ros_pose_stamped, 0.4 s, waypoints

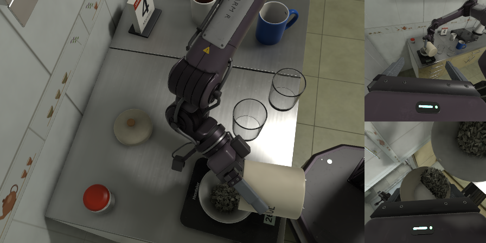R 417 -317 148, 8 91 -40, -54 -29 -79, 96. L 434 51 412, 4 -90 -43, -100 -3 -3, 110. Camera 592 -302 813, -27 -31 -91, -65 76 -7
right_pose: {position: {x: 0.4169, y: -0.3169, z: 0.1482}, orientation: {x: -0.795, y: 0.257, z: 0.121, w: 0.536}}
right_gripper: {position: 0.0958}
left_pose: {position: {x: 0.4341, y: 0.0511, z: 0.4123}, orientation: {x: 0.601, y: -0.593, z: 0.392, w: 0.365}}
left_gripper: {position: 0.1100}

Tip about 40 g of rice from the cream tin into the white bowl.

right_pose: {position: {x: 0.4193, y: -0.3180, z: 0.1474}, orientation: {x: -0.793, y: 0.258, z: 0.124, w: 0.537}}
right_gripper: {position: 0.0857}
left_pose: {position: {x: 0.4370, y: 0.0496, z: 0.4114}, orientation: {x: 0.601, y: -0.593, z: 0.392, w: 0.365}}
